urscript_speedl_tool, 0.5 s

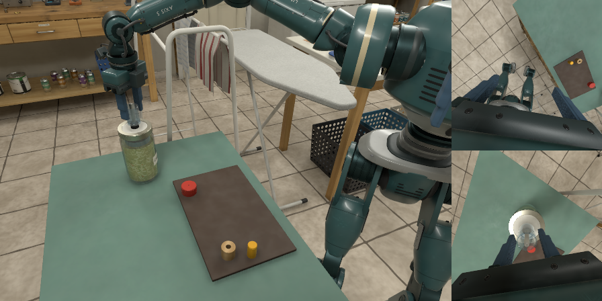R -244 378 706, -2 100 1, 41 0 91, 46. L 345 196 333, 0 100 0, -92 0 40, 110. Base. Camera 598, 1 58 81, 100 -1 0

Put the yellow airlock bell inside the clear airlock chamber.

speedl(in_tool([-0.052, -0.022, -0.088, -0.01, -0.01, 0.00]), a=5) # right
rq_move(162) # right
speedl(in_tool([0.000, 0.000, 0.000, 0.00, 0.00, 0.00]), a=5) # left
rq_move(0) # left
set_base([0.000, 0.000, 0.000])
